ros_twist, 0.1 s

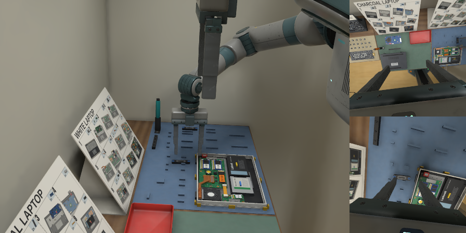R 486 -381 55, -1 0 -100, -100 -3 1, 77. L 486 193 513, 0 0 -100, 0 -100 0, 128. Base. Camera 550 908 736, -1 -92 -39, -100 -1 3

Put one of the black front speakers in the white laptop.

right_twist: {linear: {x: 0.025, y: -0.008, z: -0.037}, angular: {x: 0.00, y: 0.00, z: 0.00}}
right_gripper: {position: 0.077}
left_twist: {linear: {x: 0.000, y: 0.000, z: 0.000}, angular: {x: 0.00, y: 0.00, z: 0.00}}
left_gripper: {position: 0.128}
cmd_vel: {linear: {x: 0.000, y: 0.000}, angular: {z: 0.00}}
